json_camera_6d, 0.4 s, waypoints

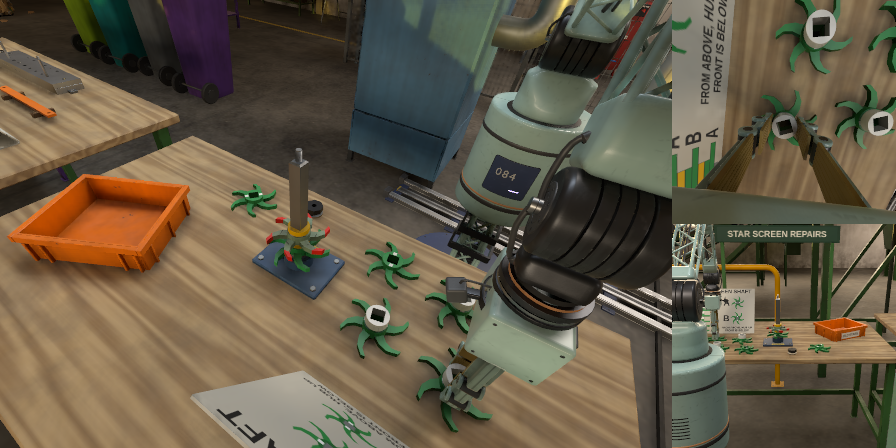R 198 249 498, -8 73 68, 49 -56 66, 46. Base. Camera 1320, 8 -73 -68
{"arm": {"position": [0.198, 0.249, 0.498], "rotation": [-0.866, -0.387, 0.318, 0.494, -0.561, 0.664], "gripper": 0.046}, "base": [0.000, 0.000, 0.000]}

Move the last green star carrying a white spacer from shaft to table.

{"arm": {"position": [0.198, 0.250, 0.498], "rotation": [-0.866, -0.387, 0.317, 0.494, -0.560, 0.665], "gripper": 0.070}, "base": [0.000, 0.000, 0.000]}
